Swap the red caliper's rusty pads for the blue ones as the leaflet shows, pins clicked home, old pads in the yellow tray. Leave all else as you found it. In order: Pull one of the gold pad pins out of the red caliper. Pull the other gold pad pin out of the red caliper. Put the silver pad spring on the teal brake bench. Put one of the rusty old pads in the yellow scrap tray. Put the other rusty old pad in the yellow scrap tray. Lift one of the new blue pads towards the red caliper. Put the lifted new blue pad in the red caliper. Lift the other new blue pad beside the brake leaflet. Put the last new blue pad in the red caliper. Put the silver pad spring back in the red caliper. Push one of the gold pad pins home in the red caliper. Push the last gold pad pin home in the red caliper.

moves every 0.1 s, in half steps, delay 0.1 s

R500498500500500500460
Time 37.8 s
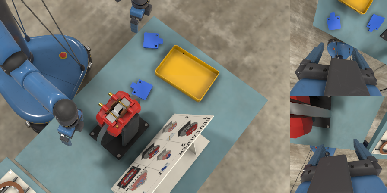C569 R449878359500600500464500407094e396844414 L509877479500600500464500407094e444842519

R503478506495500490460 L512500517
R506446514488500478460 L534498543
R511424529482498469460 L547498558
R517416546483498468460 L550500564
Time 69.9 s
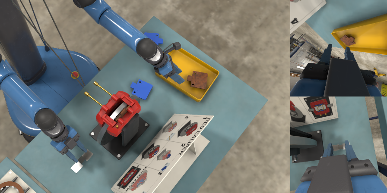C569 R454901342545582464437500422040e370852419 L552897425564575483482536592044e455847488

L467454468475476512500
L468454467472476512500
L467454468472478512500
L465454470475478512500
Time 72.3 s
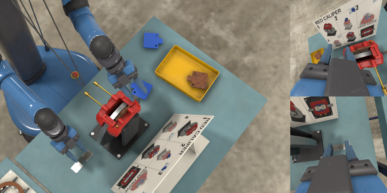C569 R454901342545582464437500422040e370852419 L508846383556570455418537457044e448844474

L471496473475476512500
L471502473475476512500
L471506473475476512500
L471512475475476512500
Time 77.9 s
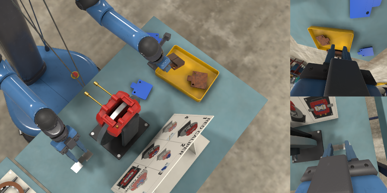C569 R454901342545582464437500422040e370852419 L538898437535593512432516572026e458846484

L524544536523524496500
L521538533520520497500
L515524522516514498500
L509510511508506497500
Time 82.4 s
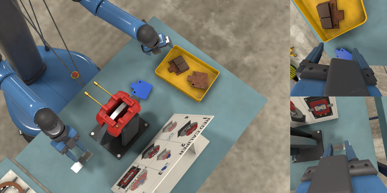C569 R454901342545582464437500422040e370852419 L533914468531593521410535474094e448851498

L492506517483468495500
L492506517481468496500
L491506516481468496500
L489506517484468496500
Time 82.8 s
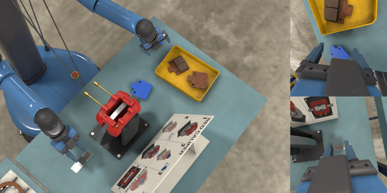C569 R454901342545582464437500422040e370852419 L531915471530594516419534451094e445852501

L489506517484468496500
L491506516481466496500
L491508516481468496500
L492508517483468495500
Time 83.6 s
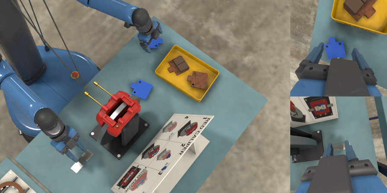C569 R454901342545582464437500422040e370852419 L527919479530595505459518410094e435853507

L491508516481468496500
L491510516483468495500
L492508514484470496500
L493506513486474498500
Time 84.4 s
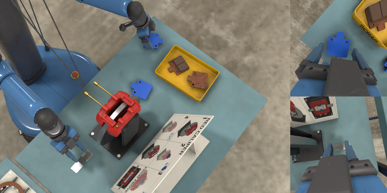C569 R454901342545582464437500422040e370852419 L524922484534594498495500400094e429853509

hold
L499516501499500499500
L499532501
L499528501
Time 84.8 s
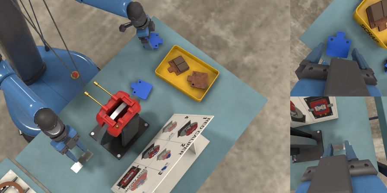C569 R454901342545582464437500422040e370852419 L524924484534594498495500400094e429853509

L500514500
L500506500
hold
hold
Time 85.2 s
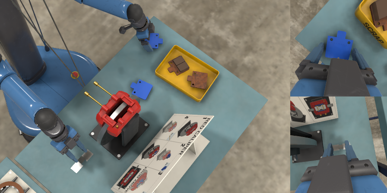C569 R454901342545582464437500422040e370852419 L524927484534594498495500400094e430853509

L499500499501500499470
hold
L499500501500500500500
hold
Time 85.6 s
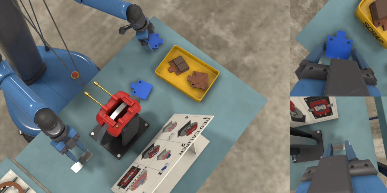C569 R454901342545582464437500422040e370852419 L524927484535594498495500400094e430853509

hold
hold
hold
hold
R509456503500498500504 L500458494499500499500
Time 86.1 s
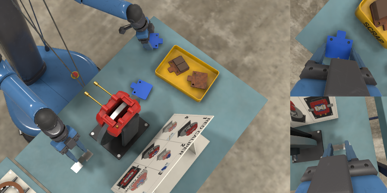C569 R454901342545582464437500422040e370852419 L524927484535594498495500400078e429853509

R516412507500496500500 L498418482497502494500
R520394508499496501500 L494412456494506483500
R523396511500496503500 L489424432489508473500
R530398515501494501500 L489430421488510469500
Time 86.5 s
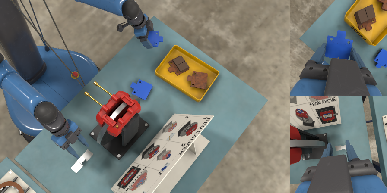C569 R457883343545582465439500421044e372852417 L523913477542590494492497400078e425852511

R537402519501494501500 L489434418486512468500
R546410527502494504500 L489436418486512468500
R553418534502494507500 L488436420486510468500
R562428542503494508500 L488434420486510468500
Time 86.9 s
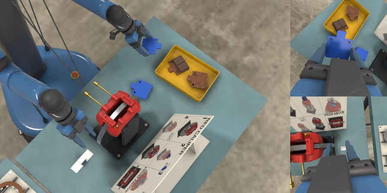C569 R467860349544584468443498418044e384849410 L520897457564574481482491402078e419851518

R568438550503494508500 L488434420488512469500
R571452556502494510500 L486434421488512469500
R575464560503494511500 L485434420486512468500
R576476566505494513500 L485432420486512468500
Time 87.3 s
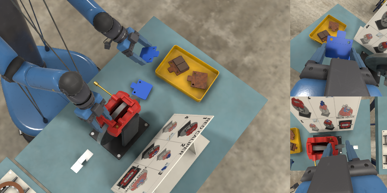C569 R481850360540587471446496416044e396845407 L517884442576558471472488405078e421851521

R574484570505494513500 L485434420488510469500
R573492571503494514500 L486438427489510471500
R572498576503494514500 L485446437491510475500
R569500579503496514500 L489462456492506482500
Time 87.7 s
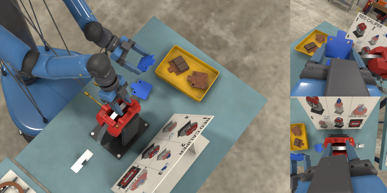C569 R497848375531592474450493414044e412837409 L514870425584537460462487408078e426852519

R566502579506496514500 L495478476495504490500
R563504582506496514500 L498490493
R561506584505496515500
R558506587505494515500
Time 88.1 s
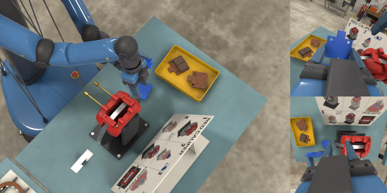C569 R514849395519596479454490412044e429824417 L513866420585530457459487410078e428852517

R554506586505494515500
R549506579505496515500
R543504571506498514500 L499498499499500499500
R528500549503498508500
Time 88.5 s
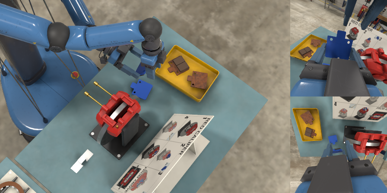C569 R524850411509598482458487410044e439813423 L513866420585530457459487410078e428852517

R514498526502498504500
R503500511
hold
L499498501
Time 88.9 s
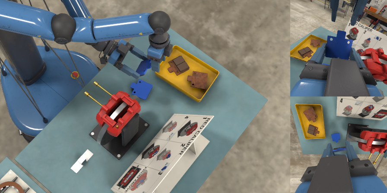C569 R526851417506598483459487410044e444805426 L513866420585530457459487410078e428852517

hold
hold
hold
R492510500
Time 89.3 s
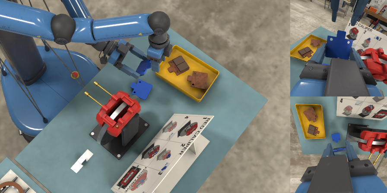C569 R526851417506598483459487410044e444805426 L513866420585530457459487410078e428852517

R484522502
R479528505501500499500
R479526505
R482520505
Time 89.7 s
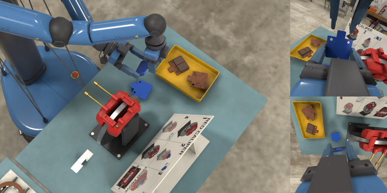C569 R523855417507598484459488409044e441810426 L513866420585530457459487410078e428852517

R490512505
R496506502
hold
hold
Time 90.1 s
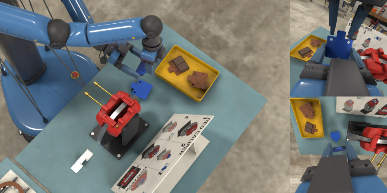C569 R521858418507598484459488409044e438814426 L513866420585530457459487410078e428852517

R499498501500500500460
R499498501500500500460
R499498501500500500460
hold
R500498500500500500468
hold
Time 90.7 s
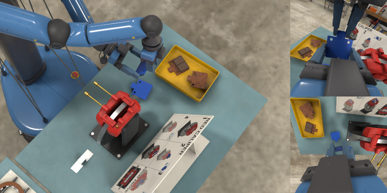C569 R521858418507598484459488409026e438814426 L513866420585530457459487410078e428852517

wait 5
L500500500500500500516
hold
hold
hold
hold
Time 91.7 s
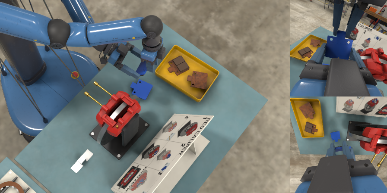C569 R521858418507598484459488410026e438814426 L513866420585530457459487410087e428852517

hold
L479494511
L443484529501500501500
R495480490497500494500 L443508531506500508500
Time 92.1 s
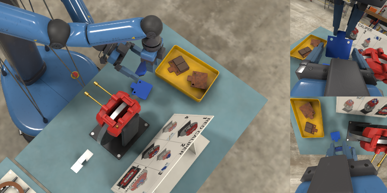C569 R521858418507598484459488409026e438814426 L512866421585530457459487410094e427852519

R489446471491502480500 L481558518513502518500
R483428454488504472500 L511594502519502526500
R477426446489506471500 L524604495521502528500
R467434442489508471500 L527604492521504528500
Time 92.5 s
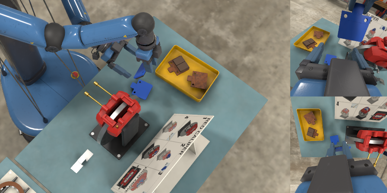C569 R519848412519596478456489411026e433820425 L506876425580544459460490409094e426852522

R457444438488510469500 L525604494521504528500
R446456438488510472500 L524602495519502529500
R437468438489510473500 L524602495519502529500
R432482436491512472500 L524596492519502526500
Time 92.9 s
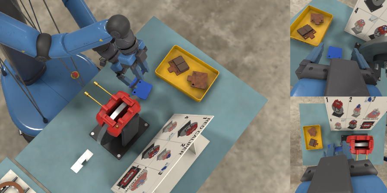C569 R511836399538587469449492414026e423831421 L512900424568565466459495409094e430853511

R430496434491512475500 L521586489518502525500
R432508438492512479500 L515566490515502519500
R438514447495512482500 L508538494509502511500
R451512459495510485500 L504518498504500507500
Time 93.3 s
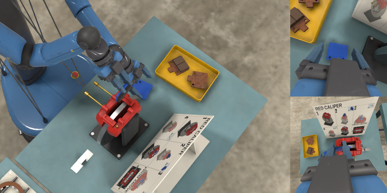C569 R496835385551576460441498420026e406842418 L517919422554580475458500409094e439852499

R470506477497506492500
R486502492498502496500
R496500499
hold
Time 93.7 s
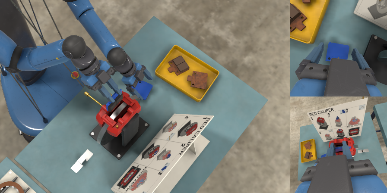C569 R488837378555571456437501422026e396847418 L518921421552582476458500409094e441852497

hold
hold
R497504500497500500500 L496504499
R496512502 L493510499499502499500
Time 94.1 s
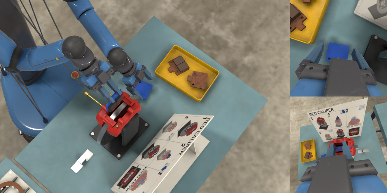C569 R488837378555571456437501422026e396847418 L518921421552582476458500409094e441852497

R497524503 L494518500
R499534501 L497524500
R499536501 L499520499
R496532502 L500512500
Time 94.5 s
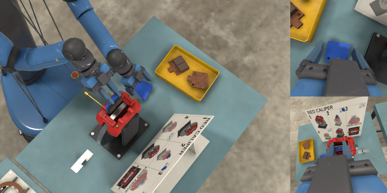C569 R488843378555571455437500422026e392848419 L517925421552582475457500410094e441852496

R496534502 L499506501
R499536501
R499540501
R499538501 L500498500
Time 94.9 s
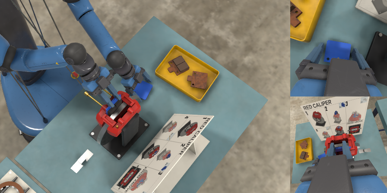C569 R488851378555571455437500422026e388849420 L517927421552582475457500410094e441851496

R499530501
R499522501
R499512501
hold
